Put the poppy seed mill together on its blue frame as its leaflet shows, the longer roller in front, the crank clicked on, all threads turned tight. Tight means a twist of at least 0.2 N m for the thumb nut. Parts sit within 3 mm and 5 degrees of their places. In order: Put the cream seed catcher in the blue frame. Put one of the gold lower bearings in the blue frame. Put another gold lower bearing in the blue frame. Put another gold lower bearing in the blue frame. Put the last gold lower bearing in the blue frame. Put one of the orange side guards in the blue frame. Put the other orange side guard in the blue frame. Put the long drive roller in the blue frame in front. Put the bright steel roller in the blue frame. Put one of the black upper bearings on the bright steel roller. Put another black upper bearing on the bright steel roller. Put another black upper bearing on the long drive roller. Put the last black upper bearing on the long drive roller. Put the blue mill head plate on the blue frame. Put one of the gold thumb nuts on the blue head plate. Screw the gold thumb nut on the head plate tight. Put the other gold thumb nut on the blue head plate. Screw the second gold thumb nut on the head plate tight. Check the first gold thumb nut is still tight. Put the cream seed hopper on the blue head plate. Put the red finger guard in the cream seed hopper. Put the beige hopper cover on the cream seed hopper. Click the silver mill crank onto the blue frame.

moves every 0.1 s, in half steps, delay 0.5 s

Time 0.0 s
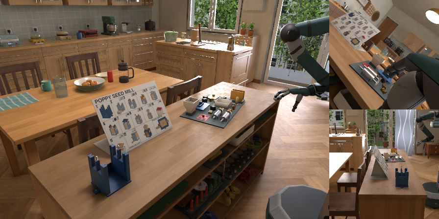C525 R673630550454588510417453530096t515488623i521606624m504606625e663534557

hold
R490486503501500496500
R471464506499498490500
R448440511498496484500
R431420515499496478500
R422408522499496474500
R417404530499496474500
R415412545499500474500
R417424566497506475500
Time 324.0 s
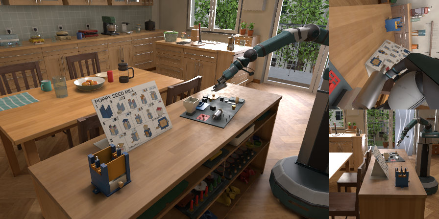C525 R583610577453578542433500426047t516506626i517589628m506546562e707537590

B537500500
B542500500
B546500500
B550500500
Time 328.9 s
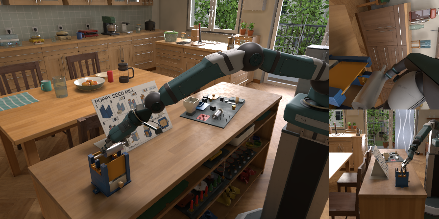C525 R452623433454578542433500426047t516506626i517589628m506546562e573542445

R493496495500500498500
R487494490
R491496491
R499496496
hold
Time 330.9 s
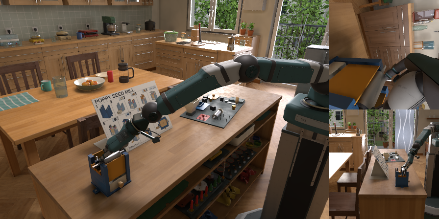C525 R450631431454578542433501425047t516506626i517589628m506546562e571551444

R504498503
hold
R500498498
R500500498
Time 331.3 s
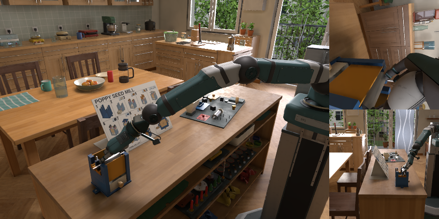C525 R450633431454578542433501425047t516506626i517589628m506546562e571552444

hold
R502500500
hold
hold
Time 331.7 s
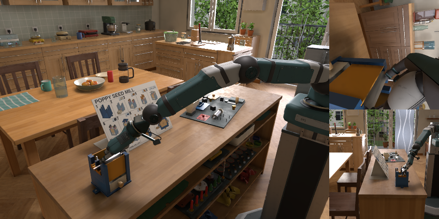C525 R450633431454578542433501425047t516506626i517589628m506546562e571552444

hold
R500482500
R500468500
R502462502
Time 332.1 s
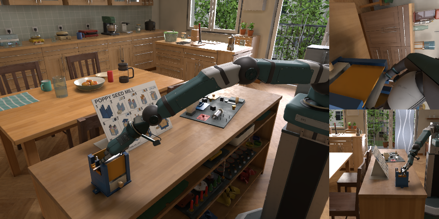C525 R450634431454578542433501425047t516506626i517589628m506546562e571553444

R502468502
R500480500
R500490500
hold
hold
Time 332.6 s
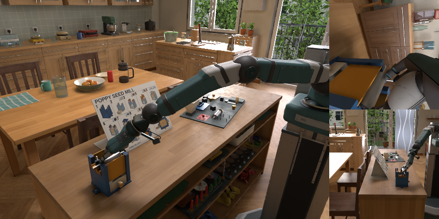C525 R450631431454578542433501425047t516506626i517589628m506546562e571551444

R502508500
R502520500500500502500
R502520500
R502512500
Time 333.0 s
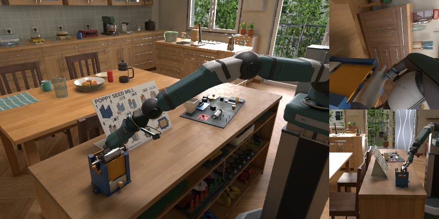C525 R450627431454578542433501425047t516506626i517589628m506546562e571549444

R502506498
R500502498
R502500498
R504498501
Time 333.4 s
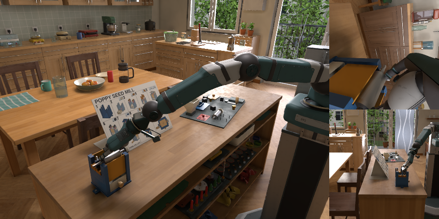C525 R450630431453578542433500425047t516506626i517589628m506546562e571550444

R504498503
hold
R502498500
hold
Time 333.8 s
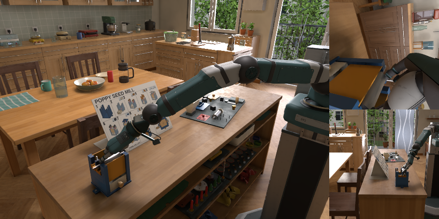C525 R449632431453578542433500425047t516506626i517589628m506546562e571552444

R500500498
R500500498
R502500500
hold
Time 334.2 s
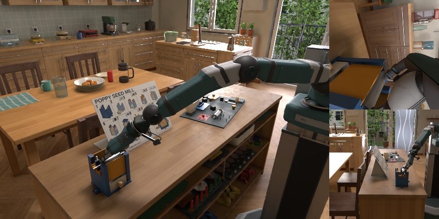C525 R450633431453578542433500425047t516506626i517589628m506546562e571552444

hold
hold
R500502500
R500508500
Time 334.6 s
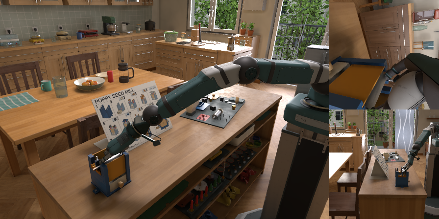C525 R450634431453578542433500425047t516506626i517589628m506546562e571553444

hold
hold
hold
Rt499514499i500489500
Rt498509500i500494500
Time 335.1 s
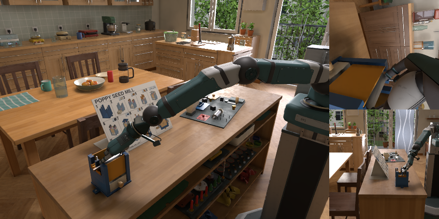C525 R450634431453578542433500425047t516506626i517589628m506546562e571553444

Rt498505500i500497500
Rt497502500i500499500
Rt499500499i500501499
Rt500498499i500502499m500499501
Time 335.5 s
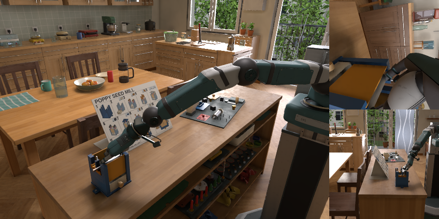C525 R450635431453578542433500426047t516506626i516589628m506546562e570554444

hold
R500502500t500501500i500499500m500499502
R500504500i500498500
Rt499500500i500500499m500500503
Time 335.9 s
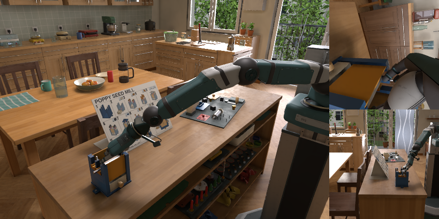C525 R450635431453578542433500426042t516509626i515587627m506546562e570554444

R500500500t499495499i500503499m500500506
R504484497t499493499i500505499m500500506
R509464491498500500500t499492500m500500506
R512442487t500496500m500499505
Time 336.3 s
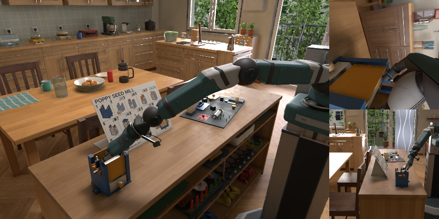C525 R450635431453578542433500425043t516508625i515588626m506544563e570554444

R509432491
R505438495
R502454498
R500474500
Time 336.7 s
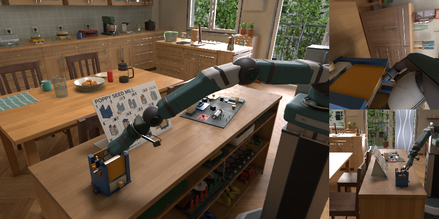C525 R450634431453578542433500425048t515505624i515591625m506544569e571552444

hold
R500498500500500500500
R500500500
hold
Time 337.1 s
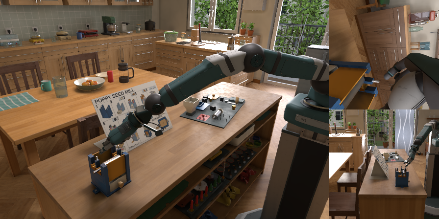C525 R452621429453578541434499425052t515501624i515593625m506543574e573541443

hold
hold
R500502500
hold
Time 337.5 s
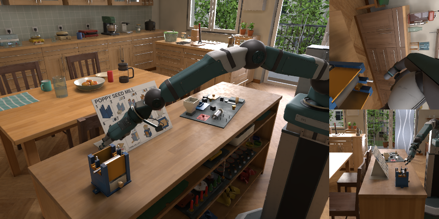C525 R452618429453578541434499425052t515501624i515593625m506543574e574539443

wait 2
R515498522494508499500t500494500i500506500
R532498549488516498500
R549498575482524498500t500496500
R561498593478532495500
R567498606476536497500
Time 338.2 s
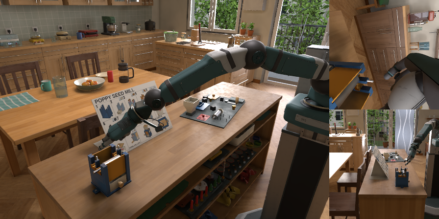C525 R452618429453578541434500425052t515501624i515593625m506543574e574539443

R570498612474538497500
R574498615474540497500
R574500617474542499500
R572500616474542501500
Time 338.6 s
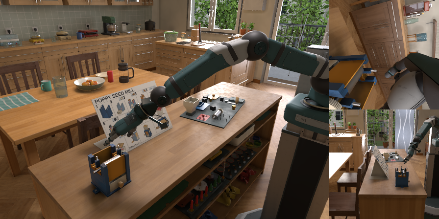C525 R459618438458582540426494433061t515495624i515599625m506543574e576531448

R572500616474542501500
R573500618474544501500
R575498619473544503500
R575498619475546503500
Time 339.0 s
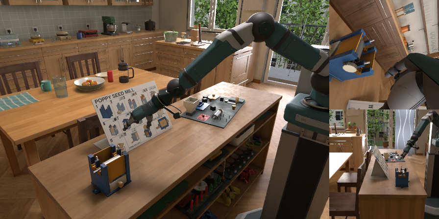C525 R475618461470590533410485459061t515495624i515599625m506543574e583517457

R575500619475546505500
R575500619477546507500
R577502619477548507500
R577500619477548509500
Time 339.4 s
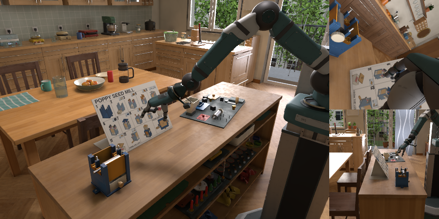C525 R491618485478595522402479494061t515495624i515599625m506543574e590509468

R579500617477548509500
R579500617478548511500
R579500617478550513500
R579502617480550514500
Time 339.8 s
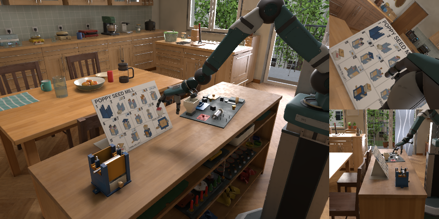C525 R507618509479597511408477532061t515495624i515599625m506543574e598504478

R581502620480548514500
R581502618482548516500
R582502616482548518500
R582502616482548518500
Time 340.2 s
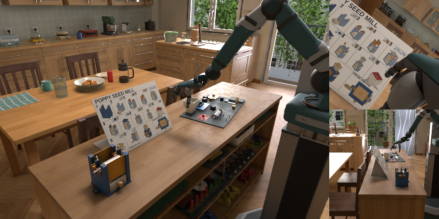C525 R524618533474596502428479566061t515495624i515599625m506543574e605502488

R582502616484546518500
R579502609486544518500
R572500596488538517500
R557500576492530513500
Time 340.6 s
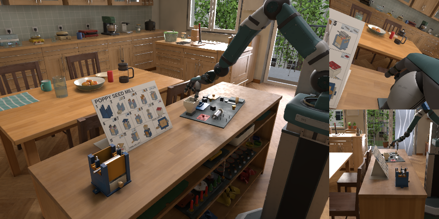C525 R540618557462593498459485590061t515495624i515599625m506543574e612503497

R541502556495520509500
R522500531497510504500
hold
R504500503
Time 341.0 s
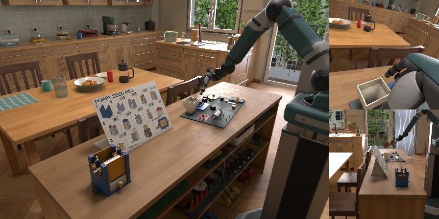C525 R556618580450586502495495600061t515495624i515599625m506543574e618506507

hold
hold
hold
B503500500
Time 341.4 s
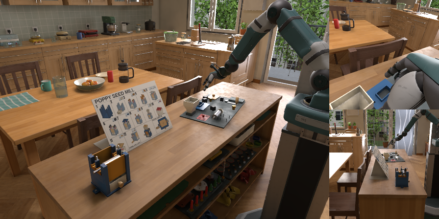C525 R565618592444583506511500599061t515495624i515599625m506543574e622508511

B513500500
B526500500
B538500500
B548500500
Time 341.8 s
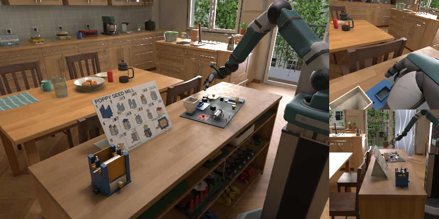C525 R565618592444583506511500599061t515495624i515599625m506543574e622508512

B555500500
B560500500
B561500500
B559500500
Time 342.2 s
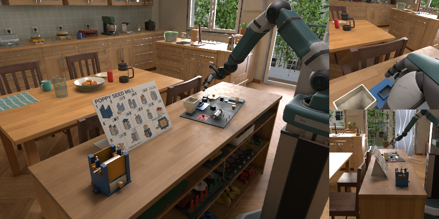C525 R562618589444583506511500599061t515495624i515599625m506543574e618508507

B554500500
B546500500
B535500500
B522500500
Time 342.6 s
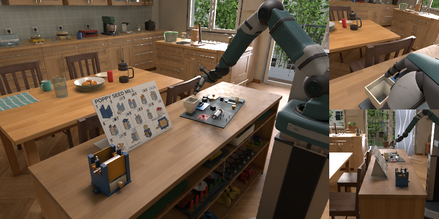C525 R545618571444583506511500599061t515495624i515599625m506543574e602508490

R504500503 B509500499
B501500491
B499500477
R500500500 B500500461
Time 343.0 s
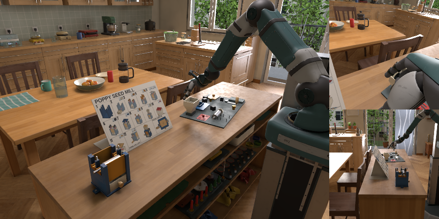C525 R529618553445583507511500599061t515495624i515599625m506543574e586508473

R500500500 B500500448
R502500500500502502500 B500500438
R502500502 B500500433
R500498500500500500500 B500500431
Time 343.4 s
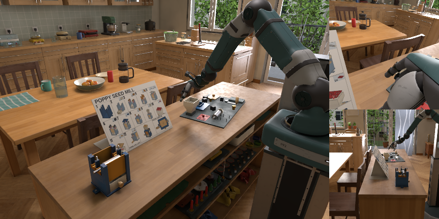C525 R527618550445583507512500599061t515495624i515599625m506543574e583508469

B500500434
R500500500 B500500440
B500500451
B500500465
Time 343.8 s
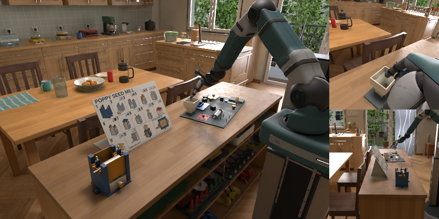C525 R547618563446583516527500596061t515495624i515599625m506543574e590508475

R498500500 B500500480
hold
R498500500
hold
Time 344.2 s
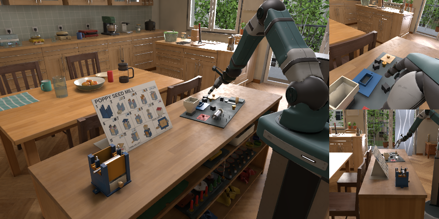C525 R577618576450583526546500589061t515495624i515599625m506543574e601508480

hold
hold
R502530500
R504564501
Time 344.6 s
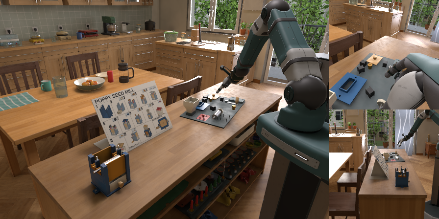C525 R587618579452583530552500585061t515495624i515599625m506543574e605508482

R504592503
R506604503
R506590501
R504566499
